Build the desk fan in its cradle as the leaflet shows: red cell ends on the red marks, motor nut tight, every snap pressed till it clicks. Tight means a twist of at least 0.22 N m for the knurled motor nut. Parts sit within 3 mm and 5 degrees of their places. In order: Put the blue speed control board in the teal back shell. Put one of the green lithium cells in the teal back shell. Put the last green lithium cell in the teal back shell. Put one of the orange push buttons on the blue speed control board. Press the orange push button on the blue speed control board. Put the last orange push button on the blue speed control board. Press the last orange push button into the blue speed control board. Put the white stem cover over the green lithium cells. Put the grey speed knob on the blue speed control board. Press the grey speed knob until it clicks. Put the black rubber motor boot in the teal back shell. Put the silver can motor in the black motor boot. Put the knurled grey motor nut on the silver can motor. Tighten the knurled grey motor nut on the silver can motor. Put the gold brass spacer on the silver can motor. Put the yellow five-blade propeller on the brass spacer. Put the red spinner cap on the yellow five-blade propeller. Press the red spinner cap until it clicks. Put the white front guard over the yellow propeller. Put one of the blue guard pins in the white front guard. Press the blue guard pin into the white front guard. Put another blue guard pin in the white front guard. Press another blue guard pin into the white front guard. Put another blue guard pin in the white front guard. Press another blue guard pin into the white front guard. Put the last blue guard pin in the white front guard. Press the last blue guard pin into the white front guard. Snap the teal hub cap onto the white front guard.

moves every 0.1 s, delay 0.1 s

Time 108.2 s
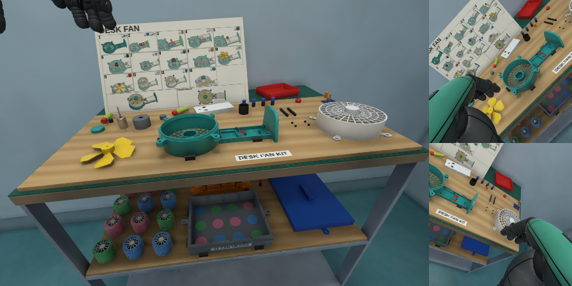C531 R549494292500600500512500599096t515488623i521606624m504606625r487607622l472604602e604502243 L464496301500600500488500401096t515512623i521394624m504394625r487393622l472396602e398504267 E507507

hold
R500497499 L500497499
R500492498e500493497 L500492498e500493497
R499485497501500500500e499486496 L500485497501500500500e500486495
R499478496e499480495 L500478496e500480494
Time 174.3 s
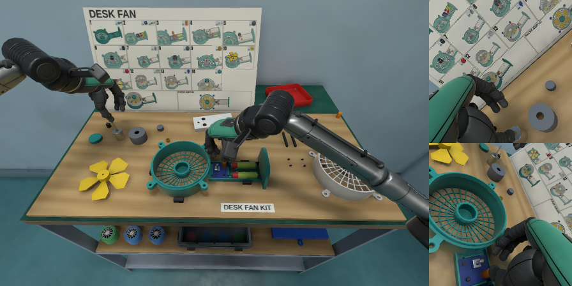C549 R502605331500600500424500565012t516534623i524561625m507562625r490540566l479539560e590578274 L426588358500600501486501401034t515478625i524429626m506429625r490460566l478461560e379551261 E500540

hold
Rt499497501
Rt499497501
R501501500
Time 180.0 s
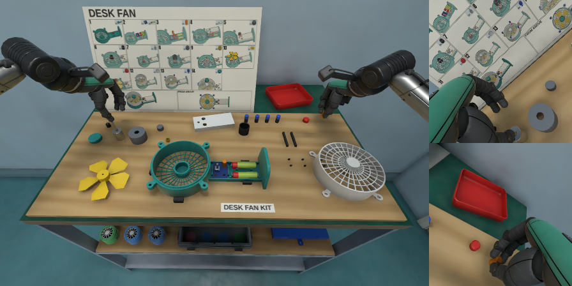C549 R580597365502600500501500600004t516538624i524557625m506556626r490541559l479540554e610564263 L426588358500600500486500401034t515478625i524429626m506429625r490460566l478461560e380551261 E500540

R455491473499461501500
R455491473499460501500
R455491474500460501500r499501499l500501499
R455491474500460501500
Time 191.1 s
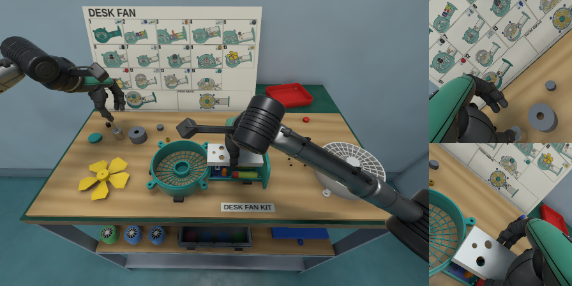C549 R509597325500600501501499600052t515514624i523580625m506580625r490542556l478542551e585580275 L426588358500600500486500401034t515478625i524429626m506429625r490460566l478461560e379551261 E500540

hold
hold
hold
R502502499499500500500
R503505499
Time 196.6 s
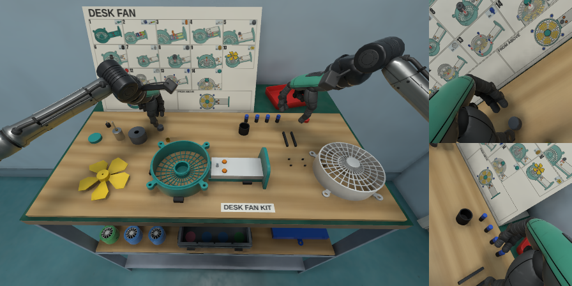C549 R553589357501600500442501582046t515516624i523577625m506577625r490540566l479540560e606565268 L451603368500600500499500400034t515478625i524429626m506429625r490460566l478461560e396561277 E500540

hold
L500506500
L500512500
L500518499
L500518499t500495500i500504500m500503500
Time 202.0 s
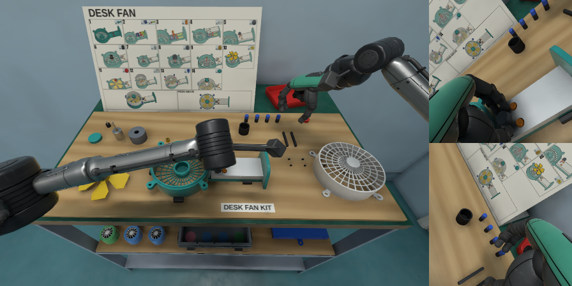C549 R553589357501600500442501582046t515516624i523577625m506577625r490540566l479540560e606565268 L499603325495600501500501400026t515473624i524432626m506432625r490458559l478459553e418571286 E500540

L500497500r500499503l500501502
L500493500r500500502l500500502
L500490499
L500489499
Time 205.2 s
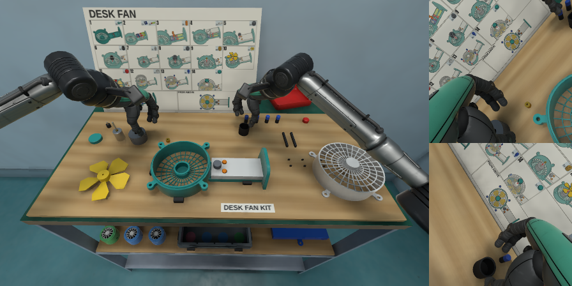C549 R522600364501600500451501587046t515516624i523578625m506577625r490540566l479540560e587572281 L445591349500600500464500407039t515480624i524427625m507426625r490460566l479460559e380553262 E500540

L450500517500510500500
L455501515500509500500
L466501511500507500500
L477502508500504500500
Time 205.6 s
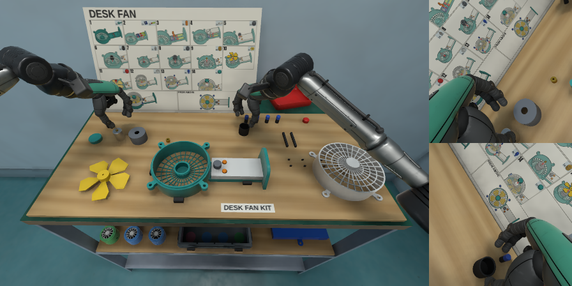C549 R522600364501600500451501587046t515516624i523578625m506577625r490540566l479540560e587572281 L425591356500600500452500412039t515480624i524427625m507426625r490460566l479460559e378551259 E500540

L489501504
L496501501
hold
hold
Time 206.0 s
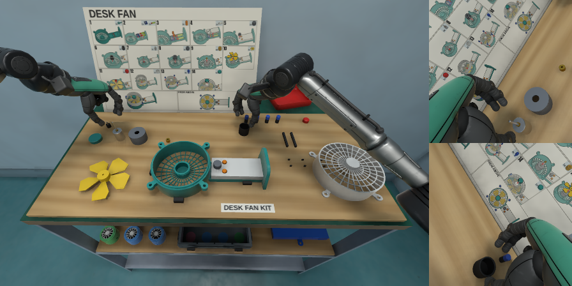C549 R522600364501600500451501587046t515516624i523578625m506577625r490540566l479540560e587572281 L421591357500600500450500414039t515480624i524427625m507426625r490460566l479460559e378551259 E500540

hold
R501506500
R501513500
R501518500
R500518500t500503500i500497500m500497500
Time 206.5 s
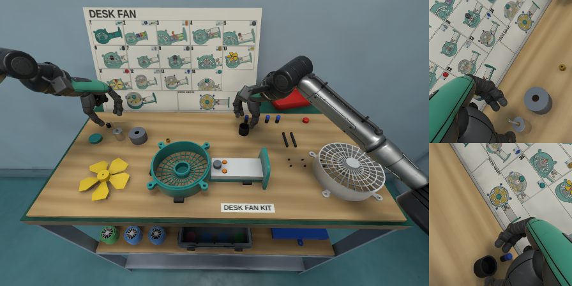C549 R522603364501600500451501587046t515516624i523578625m506577625r490540566l479540560e587573280 L421591357500600500450500413039t515480624i524427625m507426625r490460566l479460559e378551259 E500540

R500514500t500506500i500495500m500495500
R500509500
Rt500504500i500495500m500495500
Rt500503500i500495500m500495500
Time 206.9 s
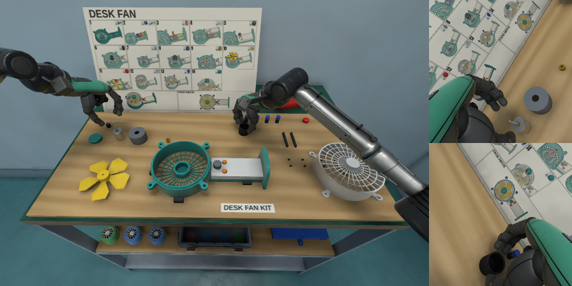C549 R522608364501600500451501587036t515521624i523573625m506573625r490540566l479540560e586575279 L421591357500600500450500413039t515480624i524427625m507426625r490460566l479460559e378551259 E500540

Rt500503500i500495500m500495500
Rt500503500i500495500m500495500
Rt499500500i500495500m500495500
Rt500501500i500499500m500499500
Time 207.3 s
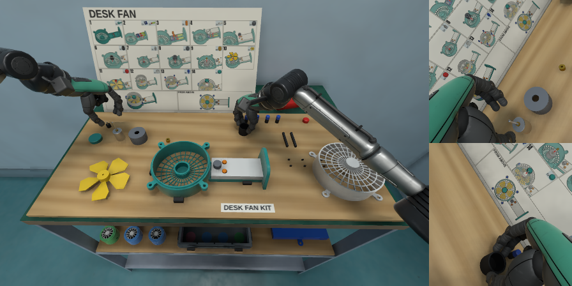C549 R522608364501600500451501587029t515523624i523567626m506567625r490540566l479540560e586575279 L421591357500600500450500413039t515480624i524427625m507426625r490460566l479460559e378551259 E500540

Rt500507499i500499499m500499499r500500499l500500499
R500496499t501514497i500497499m500497498r500500497l500500497e503496502
R499488498t501515496i499494498m500494497l501500497
R492479493t501513497r500500497
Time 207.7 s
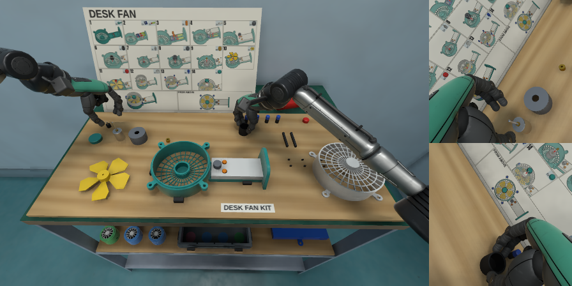C549 R522607364501600500451501587027t515526624i524567625m506567625r490540564l478540558e587573279 L421591357500600500450500413039t515480624i524427625m507426625r490460566l479460559e378551259 E500540

R481472484i499492498m500492498r500500497l501501498
R471472475l500500498
R464476470t501512497r500500497l500500498
R460481467m499494498r500500497l500500498
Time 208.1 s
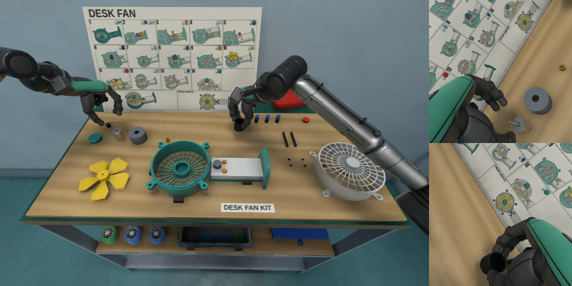C549 R514597357501600500451500587024t515526624i524565625m507565625r490540561l479540555e585572281 L421591357500600500450500413039t515480624i524427625m507426625r490460566l479460559e378551259 E500540

R458485465
R458488464r500501497l500501498
R457491464
R457494464
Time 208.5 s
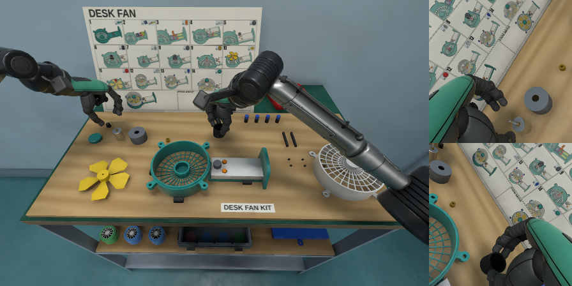C549 R497591343501600500452500587024t515526624i524565625m506565625r490541558l479541553e577574284 L421591357500600500450500413039t515480624i524427625m507426625r490460566l479460559e378551259 E500540

R457498464r499501499l500501499
R461507467
R467517472
R477523481r500502499l500500499
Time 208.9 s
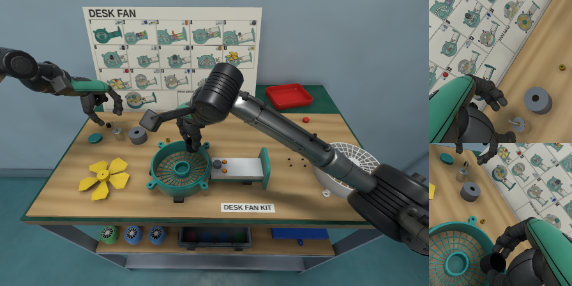C549 R481592329501600500451500587024t515526624i524565625m506565625r490542556l478542551e567577285 L421591357500600500450500413039t515480624i524427625m507426625r490460566l479460559e378551259 E500540

R488522490e496507496
R496516497
hold
hold
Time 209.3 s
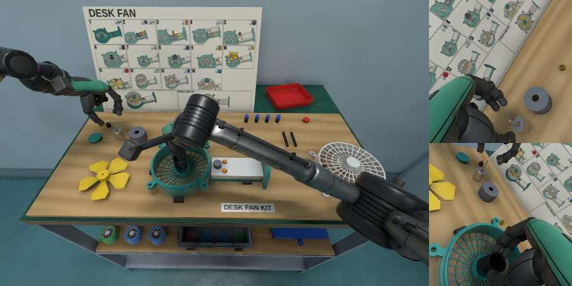C549 R476600325501600500451501587024t515526624i524565625m506565625r490543556l478542551e565579284 L421591357500600500450500413039t515480624i524427625m507426625r490460566l479460559e378551258 E500540

hold
R500502499501500499500
R500504499502500499500
R500506499502500499500
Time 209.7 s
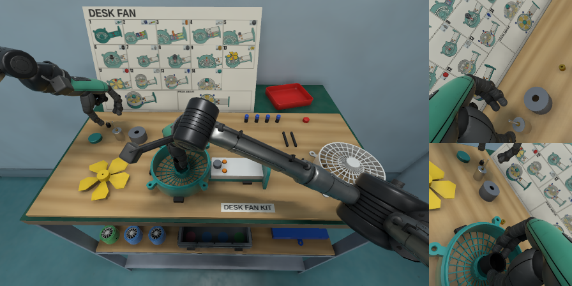C549 R476601325502600501451500587024t515526624i524565625m506565625r490543556l478542551e566580284 L421591357500600500450500413039t515480624i524427625m507426625r490460566l479460559e378551259 E500540

R500507500
R500511500
R500514500
R500513500
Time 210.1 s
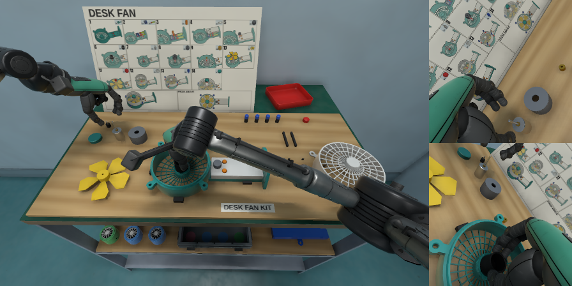C549 R476605325502600502451499587024t515526624i524565625m506565625r490543556l478542551e566581282 L421591357500600500450500413039t515480624i524427625m507426625r490460566l479460559e378551259 E500540

R500507500
hold
hold
hold
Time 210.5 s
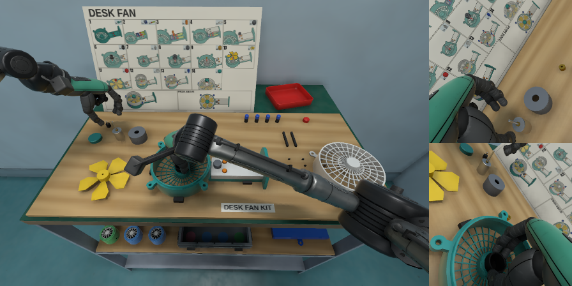C549 R476607325502600502451499587024t515526624i524565625m506565625r490543556l478542551e566582282 L421591357500600500450500413039t515480624i524427625m507426625r490460566l479460559e378551259 E500540

hold
R500500500t501509498i499496499m500495498 L500502500
R500501500t500503500i500499500m500498500 L500506500501501501500
Rt500499500i500501500m500501500 L500512500e499499499
Rt500499500m500502500 L500517500
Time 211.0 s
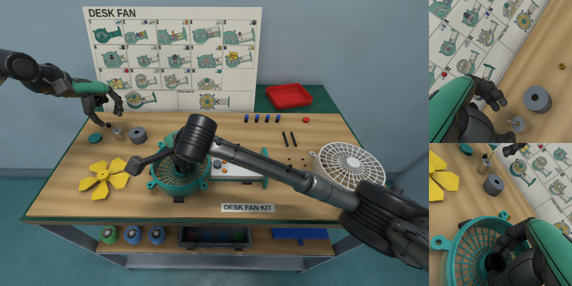C549 R476607325502600502451499587026t515525624i523565625m506565625r490543556l478542551e566582282 L421593357499600501449500414039t515480624i524427625m507426625r490460566l479460559e378551258 E500540

Rt500499500i500502500m500502500 L499519501
Rt500499500i500503500m500503500 L500520500
Rt500495500i500508500m500508500r500499501l500499501 L500519500
Rt500493499i500508500m500510500r500499502 L500517500t500496500i500502500m500503500
